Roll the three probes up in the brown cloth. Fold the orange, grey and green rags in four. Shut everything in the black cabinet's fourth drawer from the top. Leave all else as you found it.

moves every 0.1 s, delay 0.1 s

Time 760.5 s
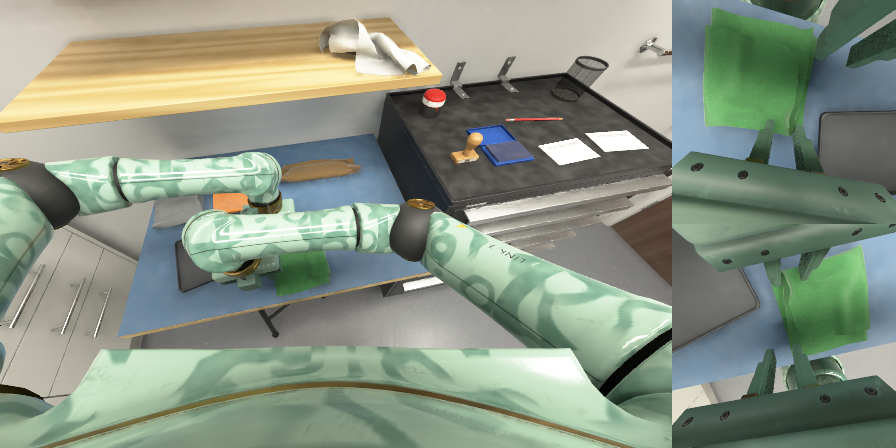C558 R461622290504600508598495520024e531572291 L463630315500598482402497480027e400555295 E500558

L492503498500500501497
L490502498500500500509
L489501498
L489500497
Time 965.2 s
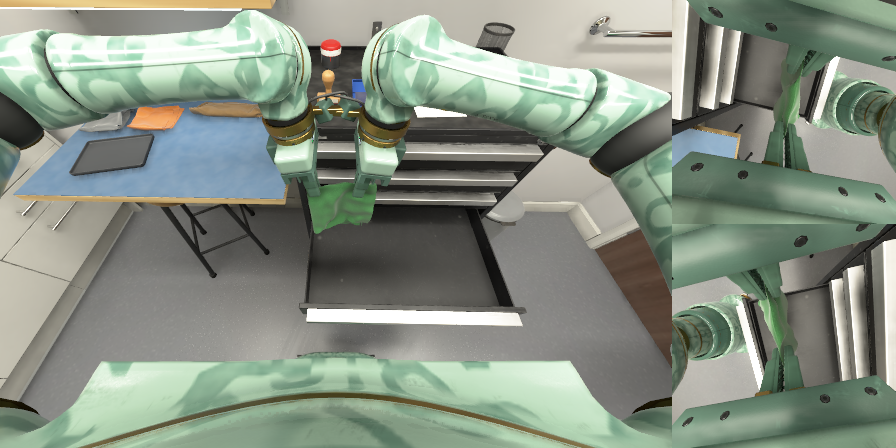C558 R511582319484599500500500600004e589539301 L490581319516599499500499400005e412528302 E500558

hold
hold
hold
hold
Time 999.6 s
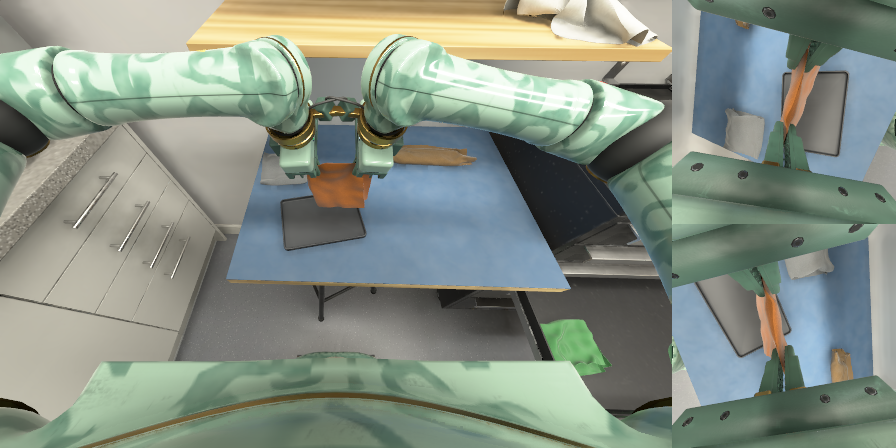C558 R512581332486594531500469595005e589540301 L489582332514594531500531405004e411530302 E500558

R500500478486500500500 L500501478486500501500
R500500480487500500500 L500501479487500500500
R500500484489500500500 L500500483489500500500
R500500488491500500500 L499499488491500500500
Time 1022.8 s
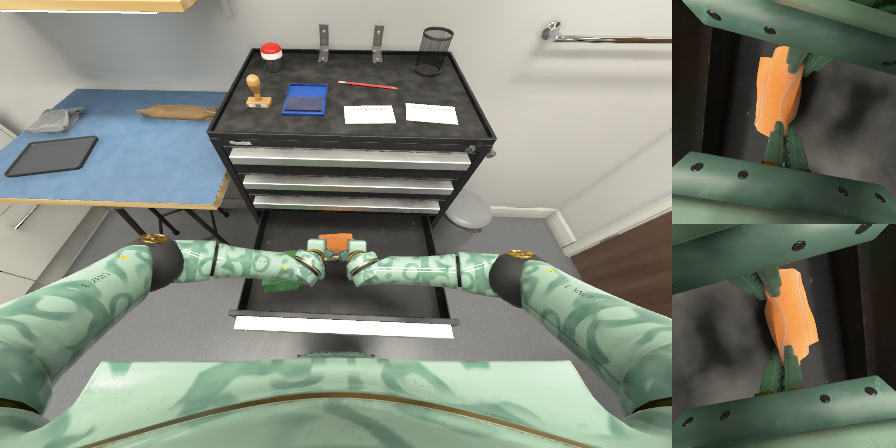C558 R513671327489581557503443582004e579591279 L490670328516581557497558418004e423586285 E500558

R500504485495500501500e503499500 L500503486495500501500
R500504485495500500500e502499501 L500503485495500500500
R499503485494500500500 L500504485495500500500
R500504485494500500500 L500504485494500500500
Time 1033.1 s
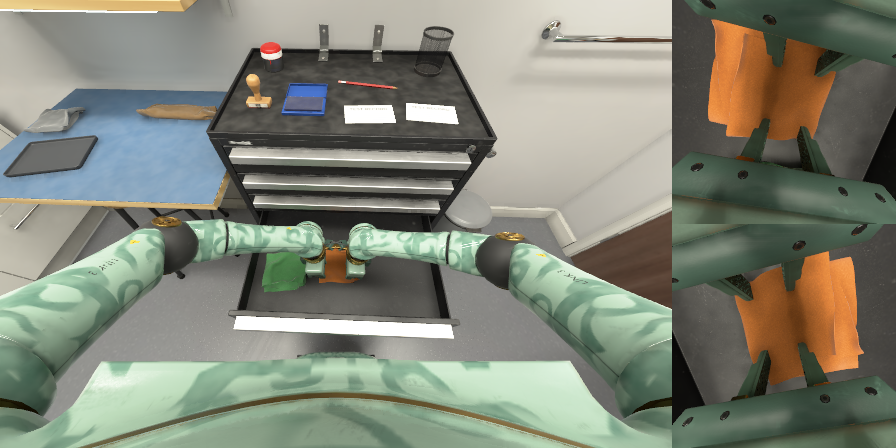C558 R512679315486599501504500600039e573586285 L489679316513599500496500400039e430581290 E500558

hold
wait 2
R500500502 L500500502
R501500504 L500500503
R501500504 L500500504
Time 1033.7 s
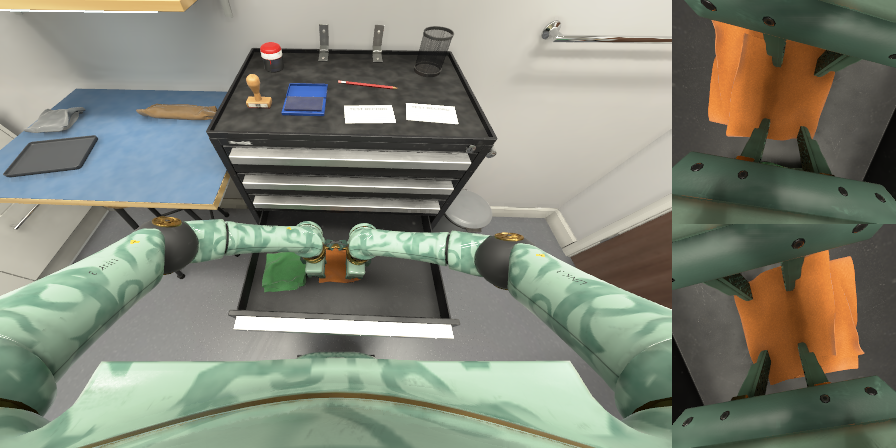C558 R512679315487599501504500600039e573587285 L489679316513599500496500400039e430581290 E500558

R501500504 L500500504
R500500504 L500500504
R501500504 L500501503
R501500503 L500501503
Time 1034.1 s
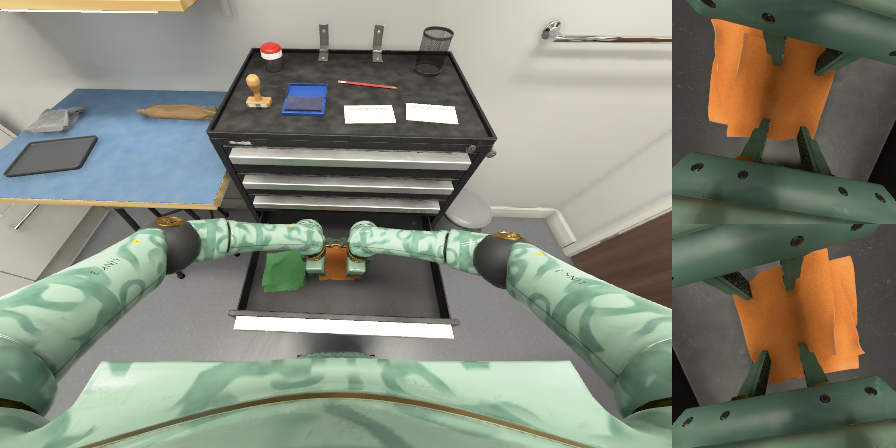C558 R512679317486599501504500600039e572586285 L489679318513599500496500400039e431581290 E500558

R501500503 L501500504
R501500504 L500500504
R501500504 L500500504
R501500504 L500500503
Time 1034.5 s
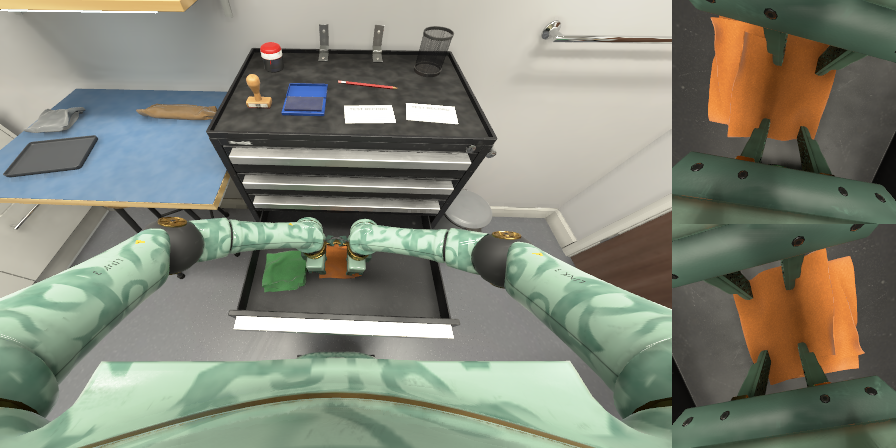C558 R512679318486599501504500600039e571586285 L489679320513599500496500400039e432582290 E500558

L500500503
R500500501
hold
hold
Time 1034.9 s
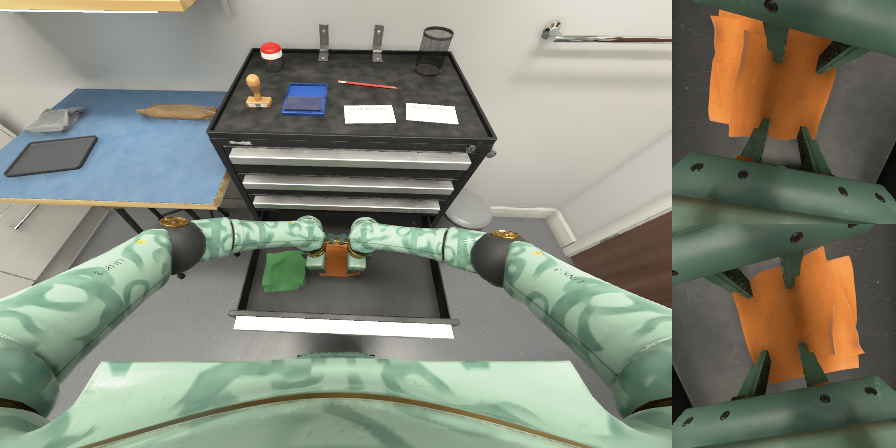C558 R513679320486599501504500600039e571586286 L489679321513599500496500400039e433582290 E500558

R500494500 L500493500501500500500
R500487499501500500500 L500486500502500500500
R500480499503500500500 L500479499503500499500
R501475499504500500500 L500474498503500499500
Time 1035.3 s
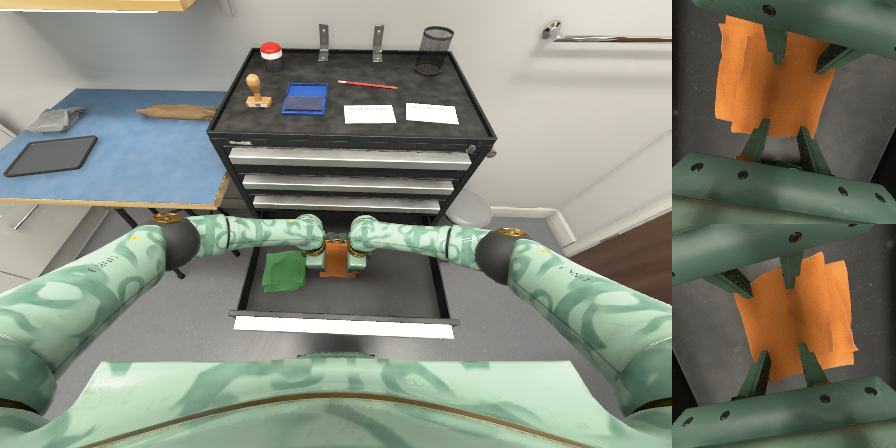C558 R513676319487599502504498600039e573585286 L489676321514599502496502400039e431580291 E500558

R500472499504500500500 L500471499504500500500
R500472498504500500503 L500471499505500500500
R500471499505500500500 L500471498505500500500
R500471498505500500500 L499471498505500500503
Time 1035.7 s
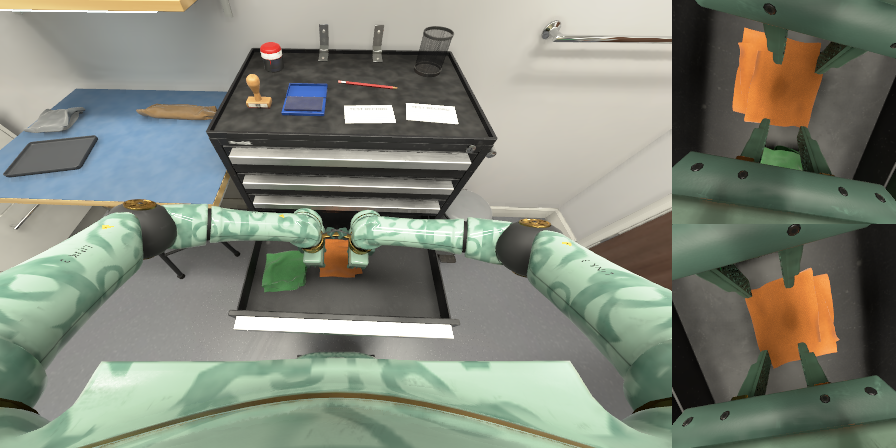C558 R513664319487599509504491600039e580581288 L489663320514599509496509400039e423574294 E500558

R500471498505500500500 L500472497504500500500
R499471497504500500500 L500472497504500500500e490484505
R500477497503500500500 L500477498504500500500e493486505
R500483498502500500500 L500483498
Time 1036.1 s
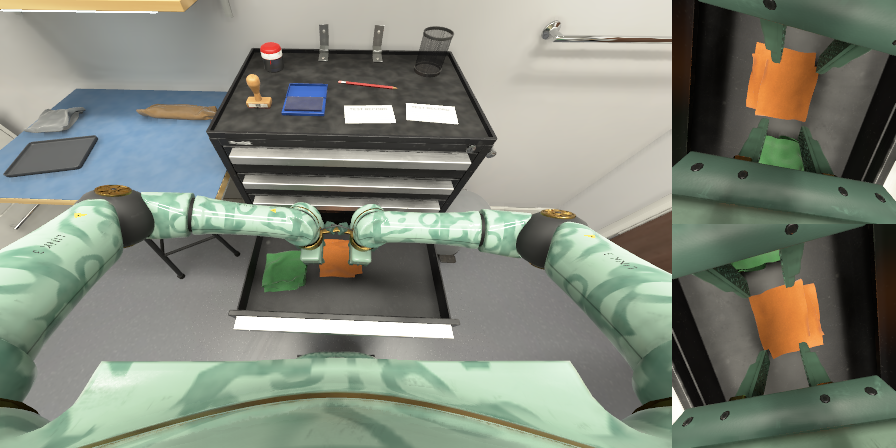C558 R512652319486598516504485599042e585576289 L489651319515598515496516401042e418568296 E500558

R500492499 L500492498501500500500
hold
hold
hold
R500490500502500499500 L500490500501500500500
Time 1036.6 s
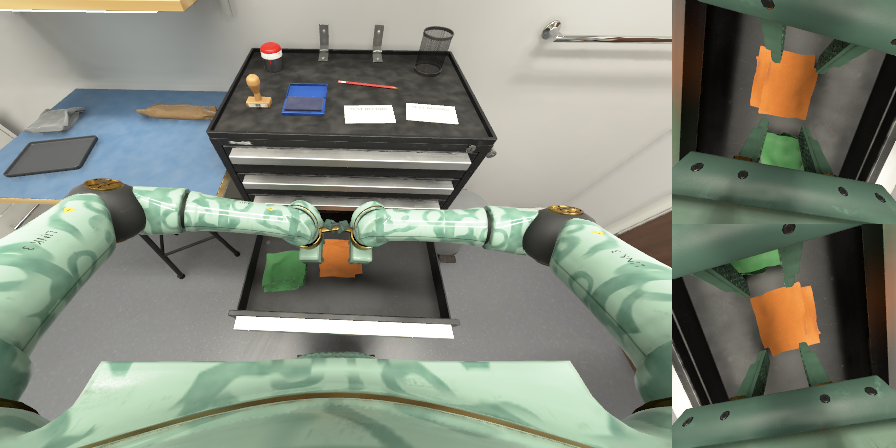C558 R512649318486598517504483599042e586574290 L489648319515597517496518402042e416566297 E500558

R500479500504500499500 L501479500503500500500
R499467501506499499500 L501467501505499501500
R499459501507499499503e505479510 L501459501506499501503
R500455501507499498500 L500455501507499501500
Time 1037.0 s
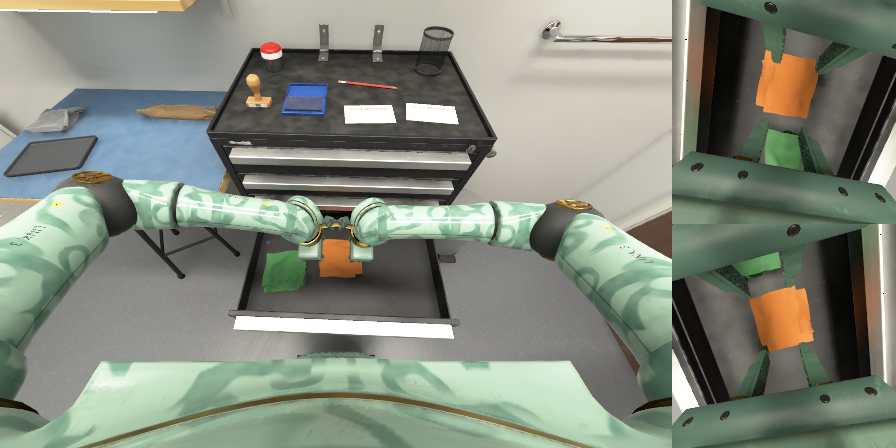C558 R512641318487597522503478598042e588571291 L489640319514597521497522402042e415562298 E500558

R500455502507499498500 L500456501507499501500
R499456504506499499500 L500456504506499501500
R499456508506499500500 L500456507506499501500
R499456511506499500500 L500456511506499500500
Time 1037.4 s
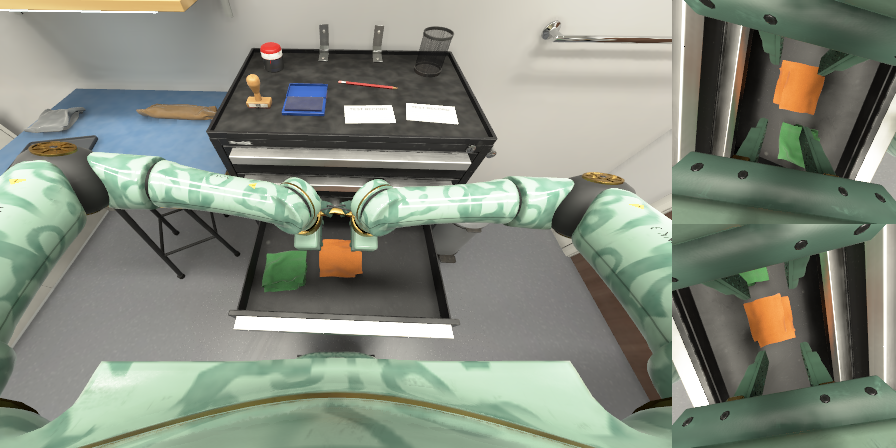C558 R512621320488594532502468595045e590561296 L489621320513594531498531405045e413551300 E500558

R500457513506500499500 L500457513506499500500
R500464513505500499500 L499464512505499500500
R500475510503499500500 L499474509503499500500
R500487506 L500487505502500500500
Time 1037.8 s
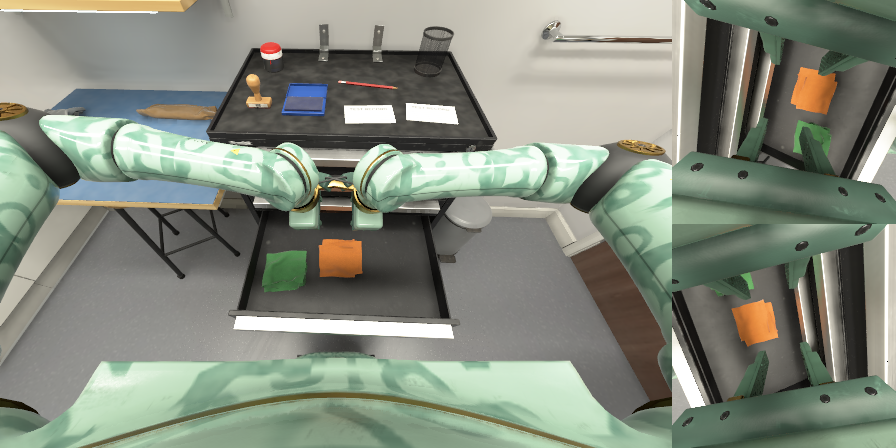C558 R512604325489591540501460592045e590551299 L489604325513591539499539408045e411541302 E500558

R500495502501500500500 L500496502
hold
hold
hold
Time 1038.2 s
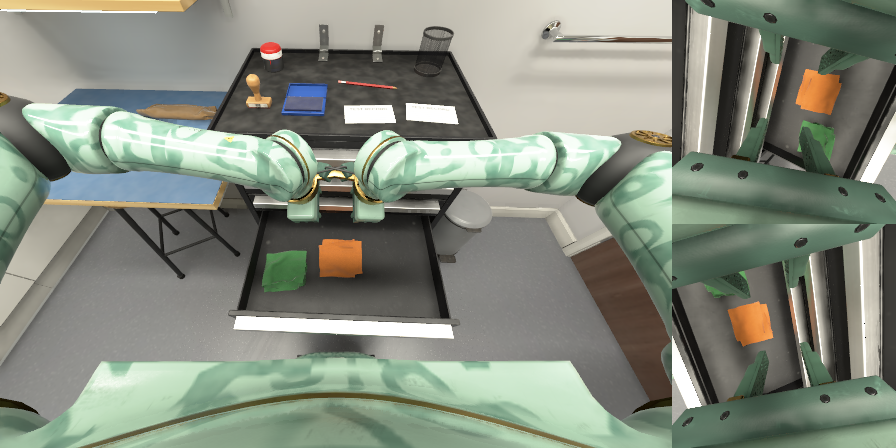C558 R512601326488590541500459591045e590549299 L489601327513591540499541409045e411539302 E500558

B500504500
B500512500
B500521500
B500529500
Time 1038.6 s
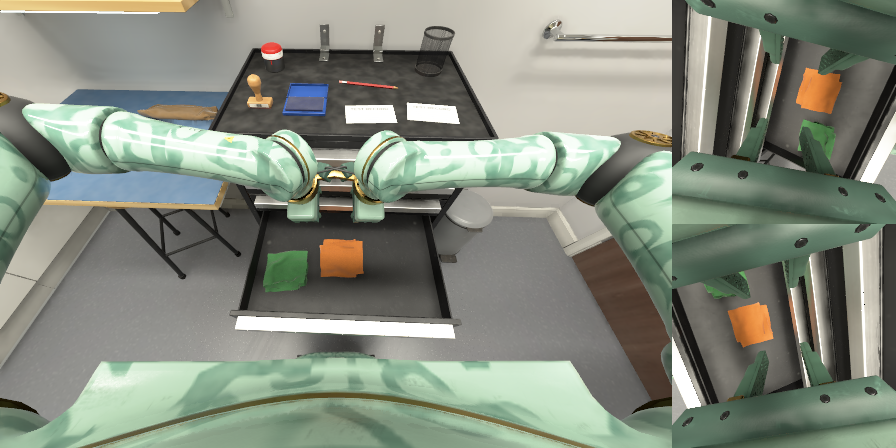C558 R512601326488590541500459591045e589549299 L489601327512591540499541409045e410539302 E500558

B499537500
B499544501
L499499499 B499550501
B500555500
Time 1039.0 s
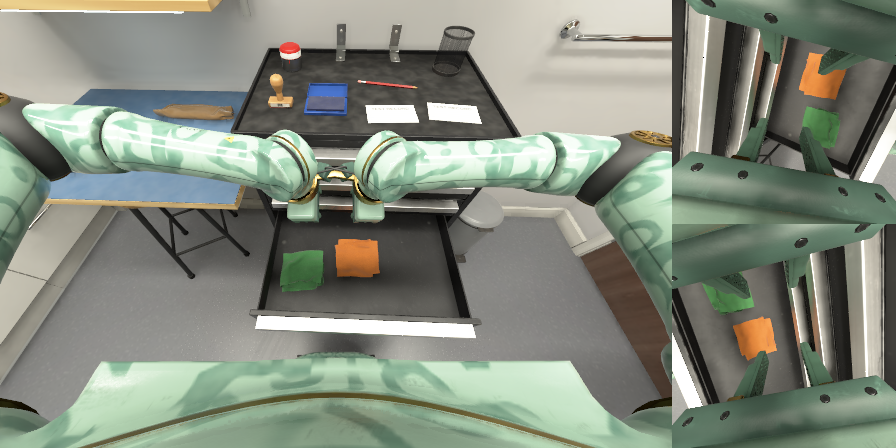C558 R512601326488590541500459591045e590549299 L489601327512591540499541409045e411539302 E500558

B500560500
B499561501
B499562501
R500499499 B499563500
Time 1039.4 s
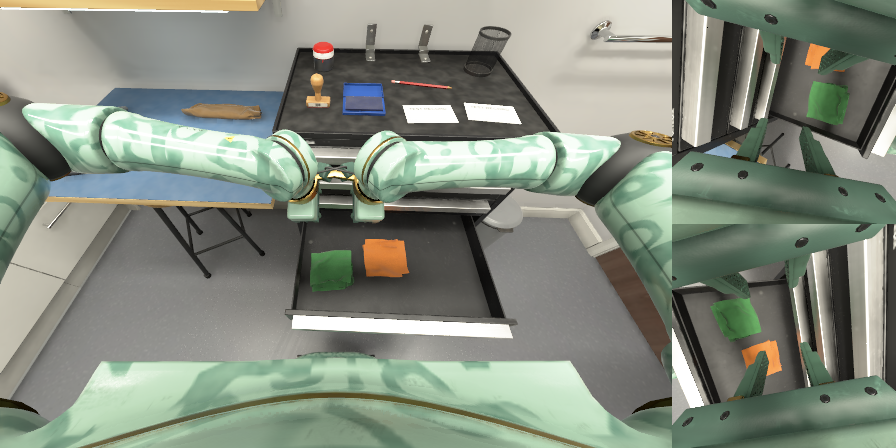C558 R512601326488591541500459591045e590549299 L489601326513591540499541409045e411539302 E500558

B499562500
B499558501
B500555501
B500550500
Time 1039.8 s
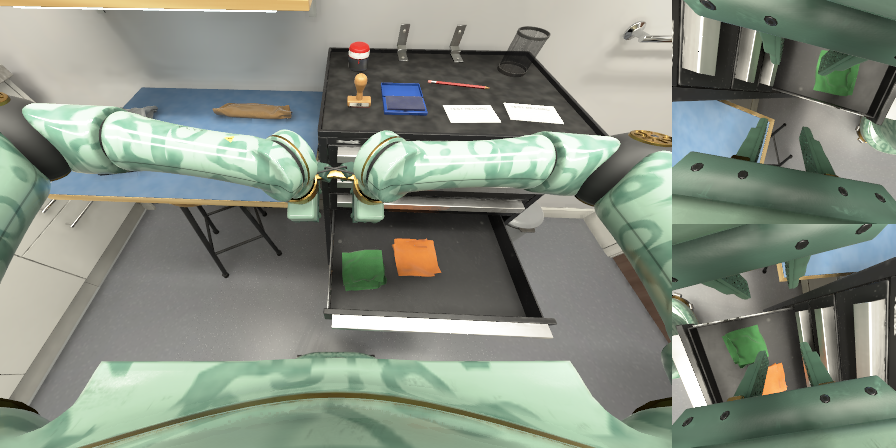C558 R512601326488591541500459591045e590549299 L489601327513591540499541409045e411539302 E500558

B499544500
B499536501
B500529500
B500521500
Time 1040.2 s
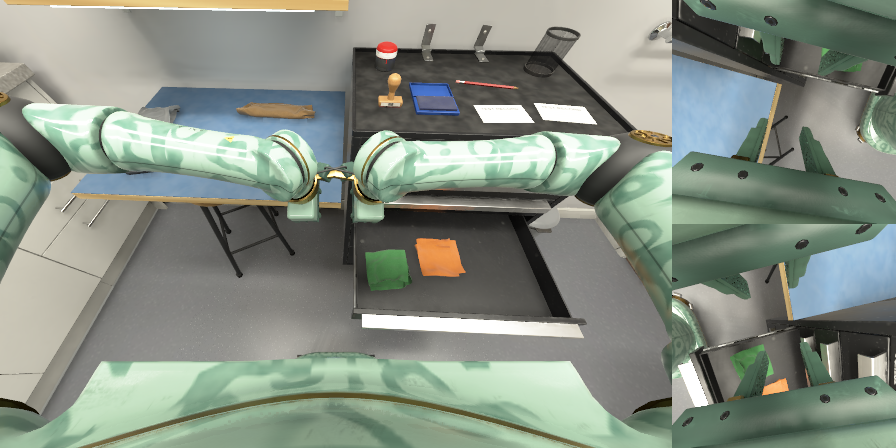C558 R512601326488590541500459591045e590549300 L489601327513591540499541409045e412539302 E500558

B500512500
hold
B502504500
B504510500
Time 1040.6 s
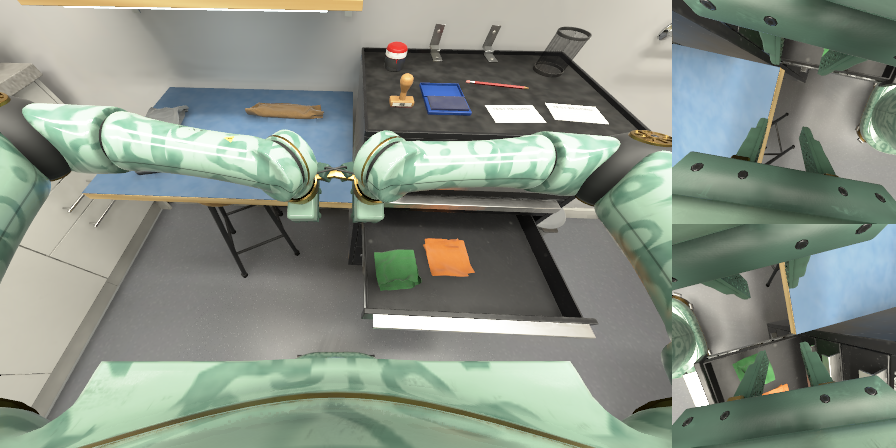C558 R512601326488590541500459591045e590549299 L489601327513591540499541409045e412539302 E500558

B506516500
B509521500
B511527500
B513533500
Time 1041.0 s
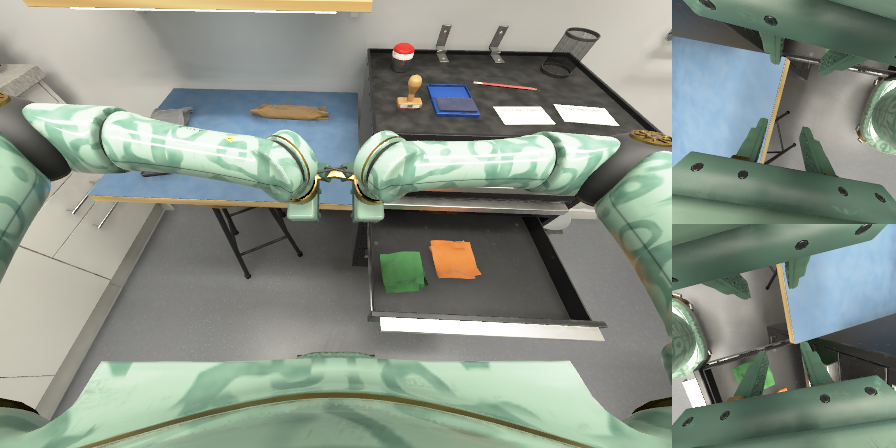C558 R512601326488590541500459591045e590549300 L489601327513591540499541409045e411539302 E500558

B516538500
B518542500
B519547500
B520551500
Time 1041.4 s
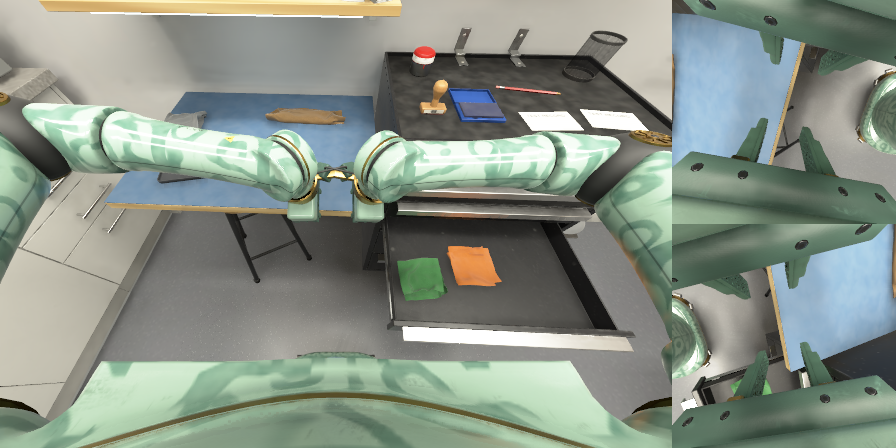C558 R512601326488590541500459591045e590549300 L489601327513591540499541409045e411539302 E500558

B522555500
B524557500
B525560500
B525562500
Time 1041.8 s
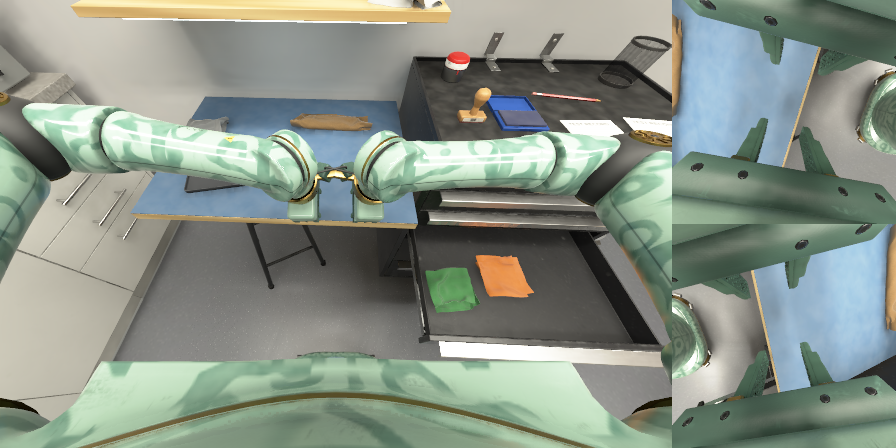C558 R512601326488590541500459591045e590549300 L489601327513591540499541409045e411539302 E500558

B525563500
B526565500
B527566500
B527565501
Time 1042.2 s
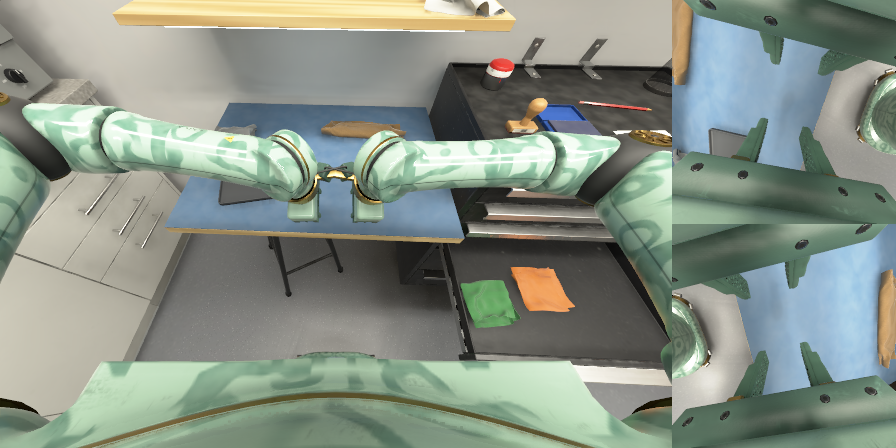C558 R512601326488590541500459591045e590549300 L489601327513591540499541409045e411539302 E500558

B527565501
B526564500
B525561500
B524560500
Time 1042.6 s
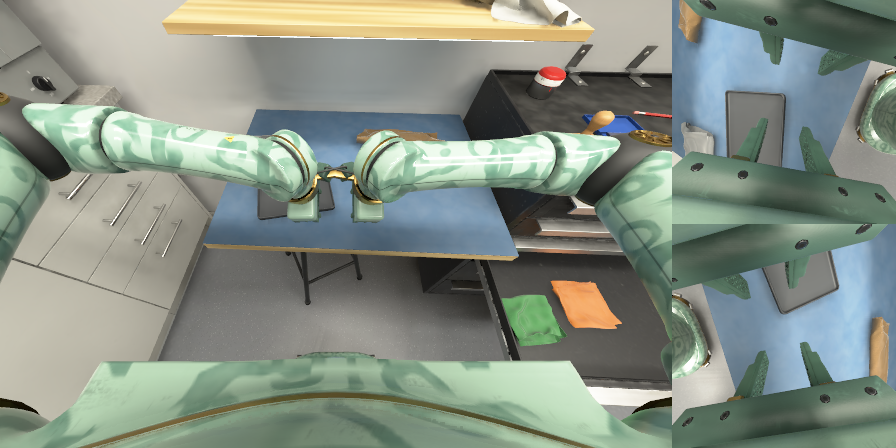C558 R512601326488591541500459591045e590549299 L489601326513591540499541409045e411539302 E500558

B523557500
B522554500
B520550500
B519546500
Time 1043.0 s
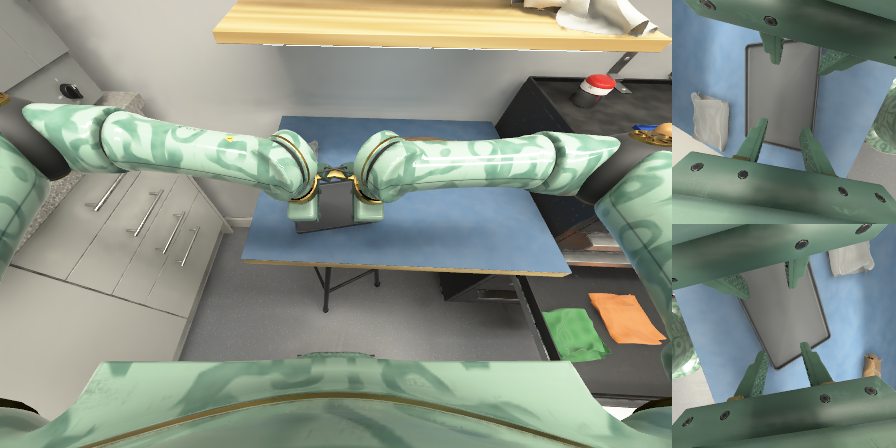C558 R512601326488591541500459591045e590549299 L489601326513591540499541409045e411539302 E500558

B517541500
B515537500
B513532500
B511528500
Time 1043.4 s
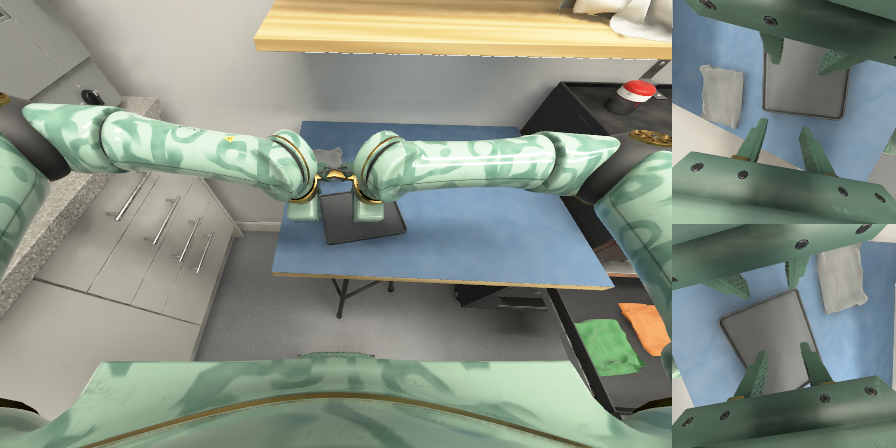C558 R512601326488591541500459591045e590549299 L489601326513591540499541409045e411539302 E500558

B509521500
B507516500
B504510500
hold
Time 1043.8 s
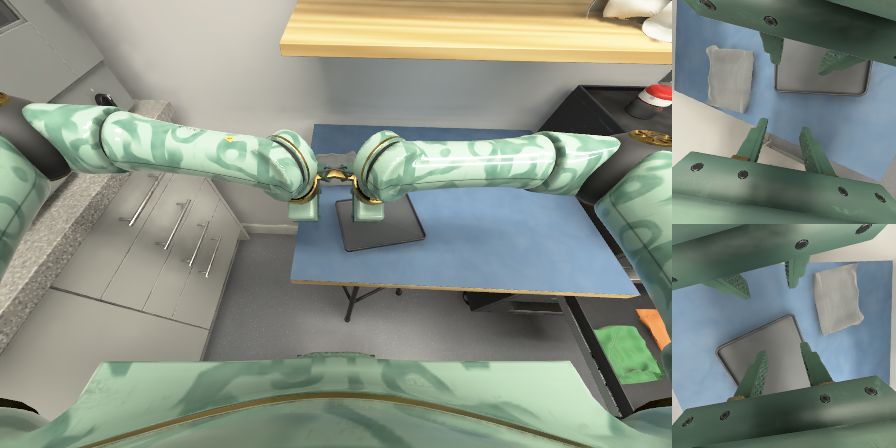C558 R512601326488591541500459591045e590549299 L489601326513591540499541409045e411539302 E500558

hold
hold
hold
hold
